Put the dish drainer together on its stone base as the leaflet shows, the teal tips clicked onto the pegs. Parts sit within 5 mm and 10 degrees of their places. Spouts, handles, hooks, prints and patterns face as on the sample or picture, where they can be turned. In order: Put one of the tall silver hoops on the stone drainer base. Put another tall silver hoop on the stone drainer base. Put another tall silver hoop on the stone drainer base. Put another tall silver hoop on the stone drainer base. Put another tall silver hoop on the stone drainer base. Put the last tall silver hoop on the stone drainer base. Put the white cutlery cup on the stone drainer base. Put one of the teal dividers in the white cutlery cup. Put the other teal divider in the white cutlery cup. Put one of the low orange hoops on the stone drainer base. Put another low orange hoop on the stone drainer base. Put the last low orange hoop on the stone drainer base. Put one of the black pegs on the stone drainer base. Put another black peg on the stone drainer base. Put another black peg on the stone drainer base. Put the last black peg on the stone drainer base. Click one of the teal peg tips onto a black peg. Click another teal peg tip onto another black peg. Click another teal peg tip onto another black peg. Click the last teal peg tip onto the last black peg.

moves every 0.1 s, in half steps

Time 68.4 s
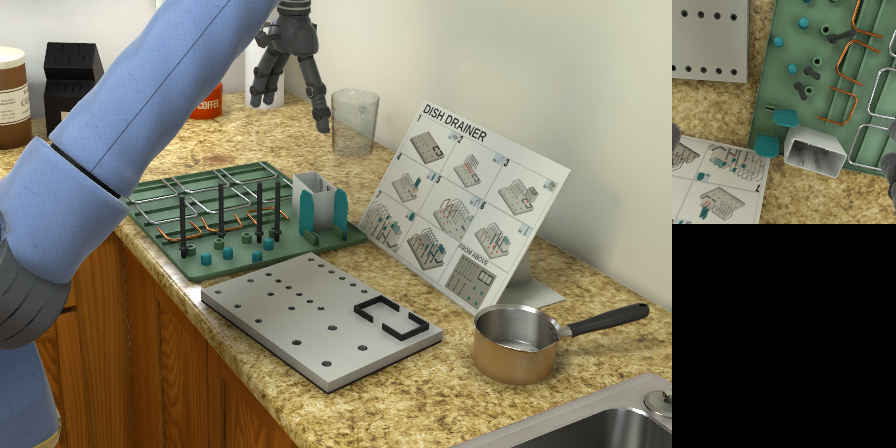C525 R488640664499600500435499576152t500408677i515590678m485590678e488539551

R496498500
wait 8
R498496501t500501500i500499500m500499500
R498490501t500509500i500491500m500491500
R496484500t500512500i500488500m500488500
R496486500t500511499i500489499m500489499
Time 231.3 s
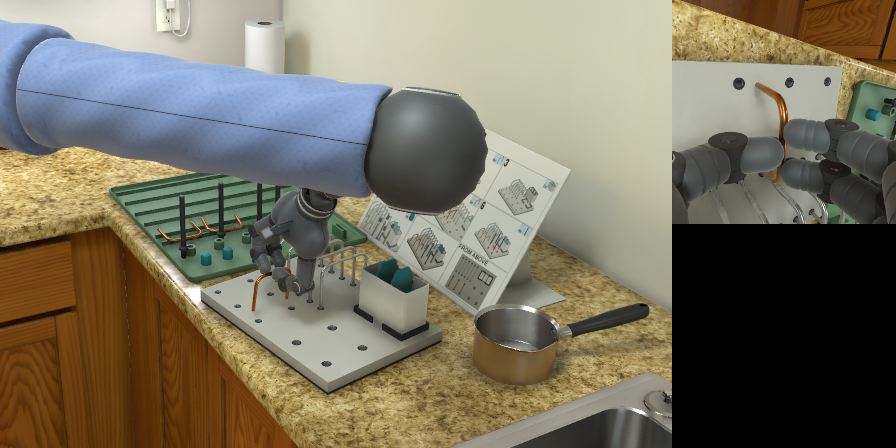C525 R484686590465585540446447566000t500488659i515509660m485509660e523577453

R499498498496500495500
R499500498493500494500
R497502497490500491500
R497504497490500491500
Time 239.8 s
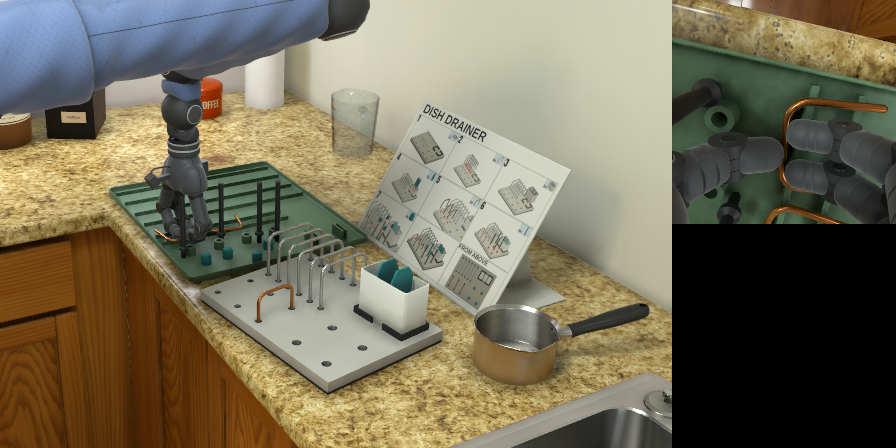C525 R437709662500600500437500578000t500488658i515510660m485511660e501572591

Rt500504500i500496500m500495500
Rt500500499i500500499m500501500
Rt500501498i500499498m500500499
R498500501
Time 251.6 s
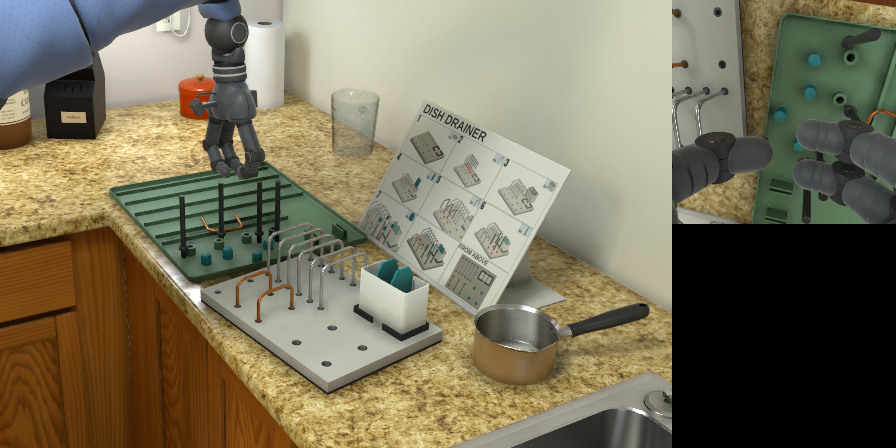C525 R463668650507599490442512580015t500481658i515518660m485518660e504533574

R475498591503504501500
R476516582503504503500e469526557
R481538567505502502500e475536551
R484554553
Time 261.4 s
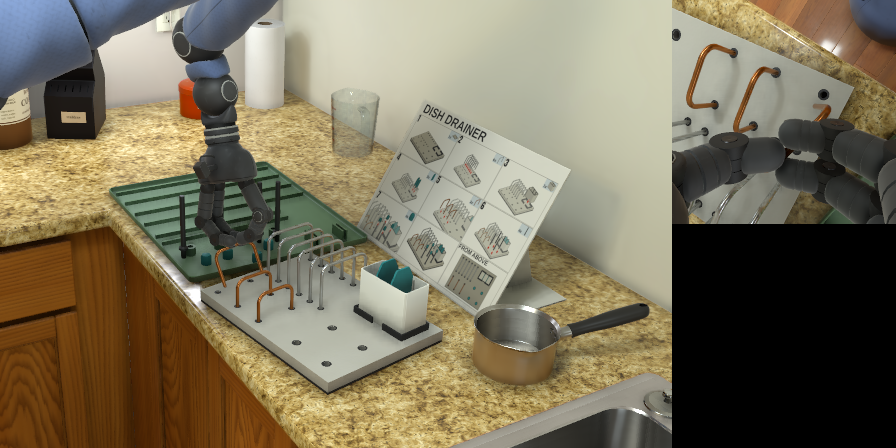C525 R467686613517594470417530546000t500489658i515506659m485505660e504533574

R498494501504474526500e546528437
R498496501502474527500e550544436
R500498500503474525500
R501500497502476523500
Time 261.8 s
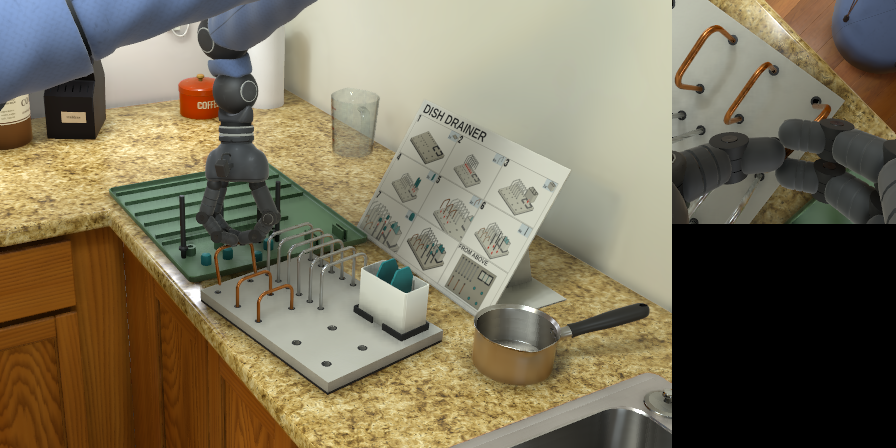C525 R467686613502597475404509527000t500489658i515506659m485505660e513538561

R499500498502478521500e530532456
R496500501503482518500e531542458
R497500499503488514500e522536468
R497500499501494508500
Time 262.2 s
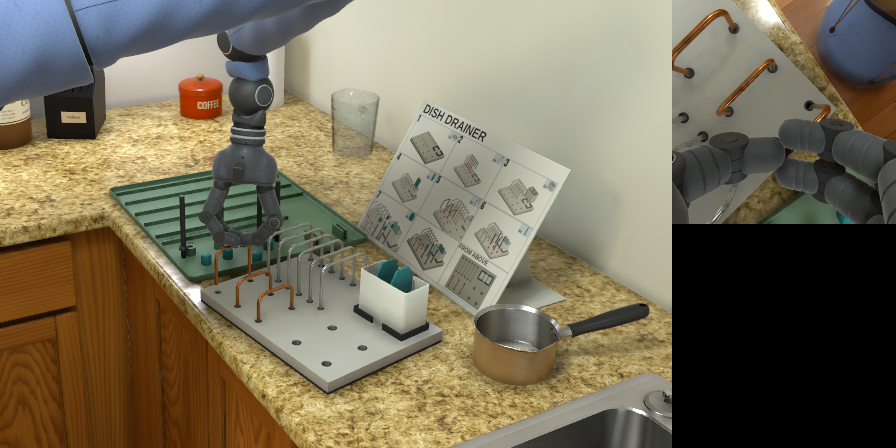C525 R468686613493597476401496514000t500489658i515506659m485505660e518544553

R497500499500496504500
hold
hold
hold
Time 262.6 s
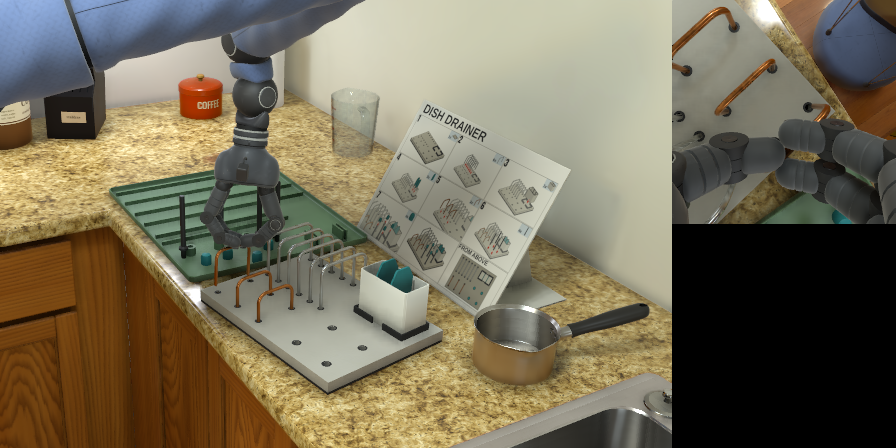C525 R467687613491597476401494512000t500489658i515506659m485505660e519545553

hold
R497500499501500497500
R498502501
R498502501501502497500
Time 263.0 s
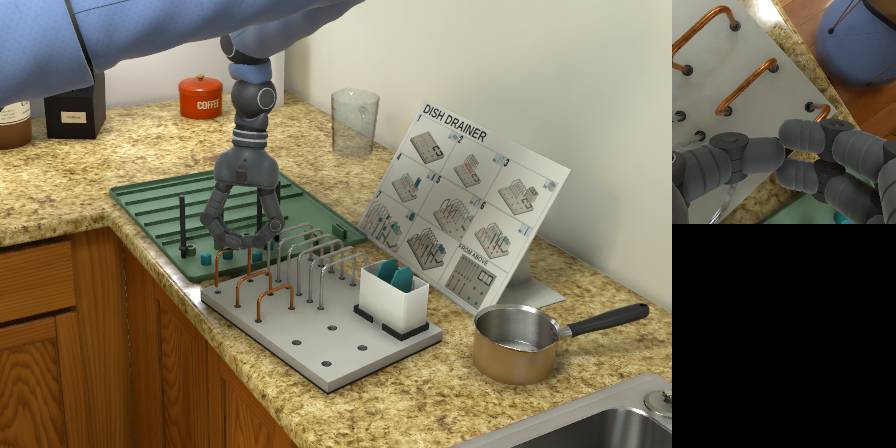C525 R468687613492597476401495512000t500489658i515506659m485505660e519545553

R499502498
R499502498502502499500
R499502498502502499500
R497500499
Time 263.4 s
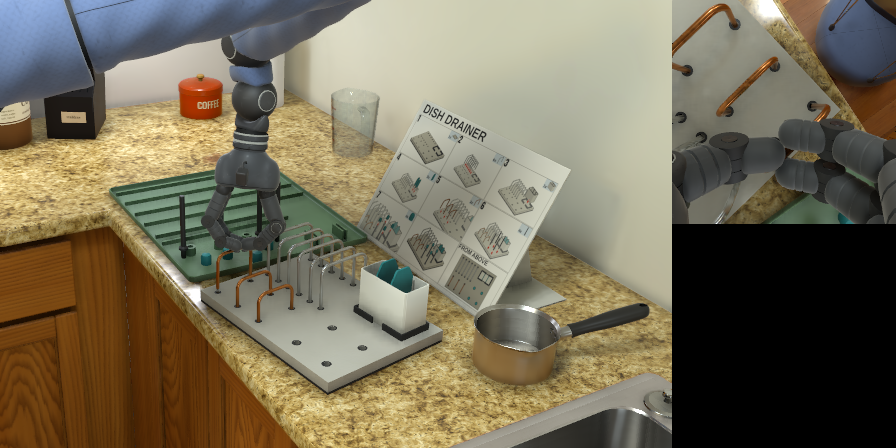C525 R468688612492597477401495514000t500489658i515506659m485505660e519546552

hold
hold
R496498500502500499500
R496500500
R496502500
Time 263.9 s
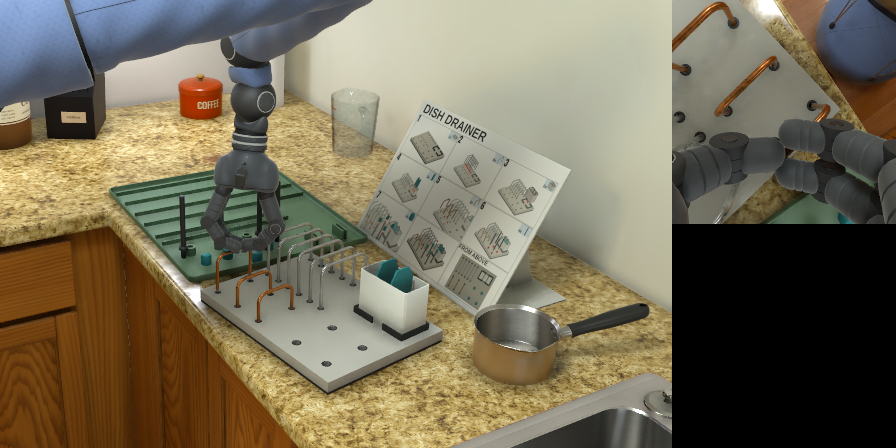C525 R468689612493597478401496514000t500489658i515506659m485505660e520546552

R496504501
R498504501
R497504499
hold
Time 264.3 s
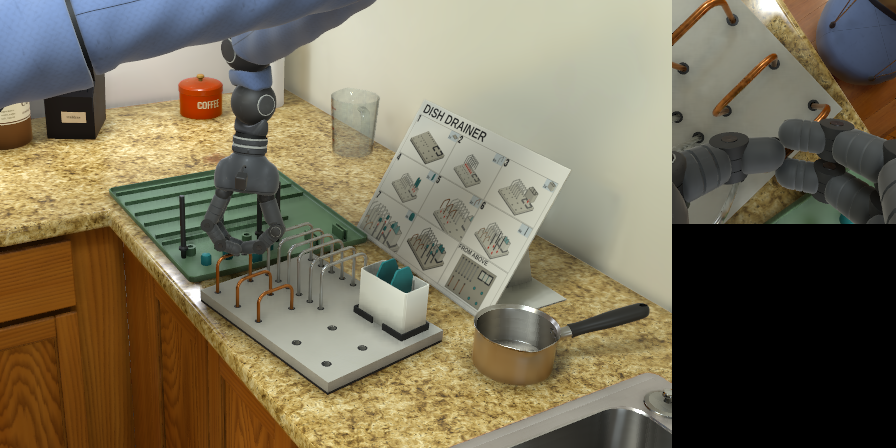C525 R468690613493597478401496514000t500489658i515506659m485505660e520547552

hold
hold
R496504501m500498499
R496512501t500502499i500499500
R497518499502500499500
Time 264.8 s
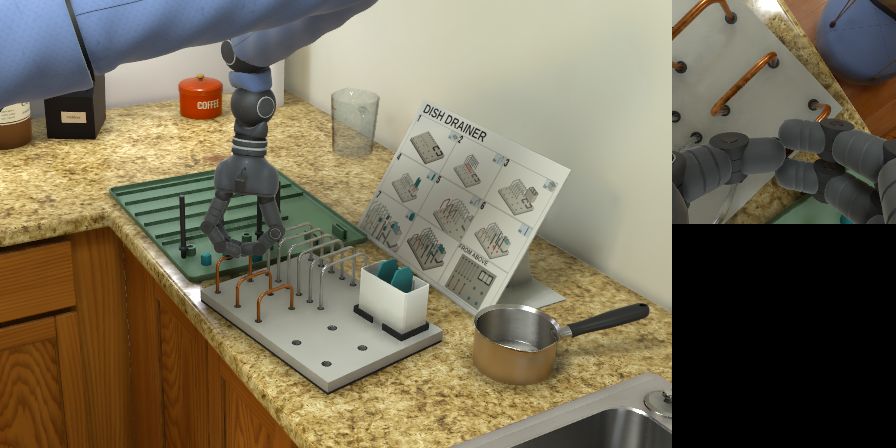C525 R468691613493597478401496514000t500489658i515506659m485505659e520548553

R497520497
R497520497
R497518497
R497514497
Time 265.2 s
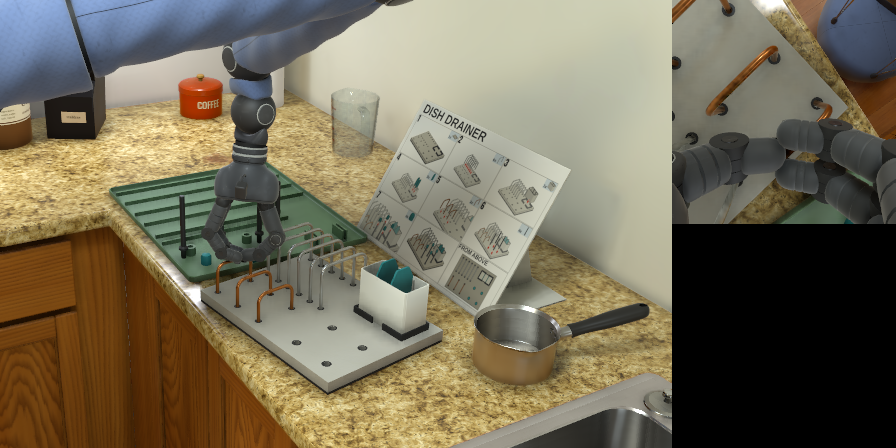C525 R468695613493598479401496514000t500489657i515504659m485505659e520550553

hold
R497506497500500500500
hold
hold
